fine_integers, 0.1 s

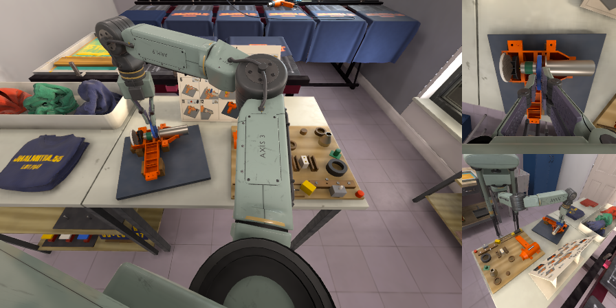R 593 452 141, -2 4 -100, 57 -82 -4, 7. Base. Head 20 50. Camera 228 26 536, 60 22 -77, 34 -94 0
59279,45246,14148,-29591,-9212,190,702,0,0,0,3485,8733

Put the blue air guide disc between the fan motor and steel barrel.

59237,45382,13463,-29595,-9220,192,465,-8,-12,-1,3493,8729
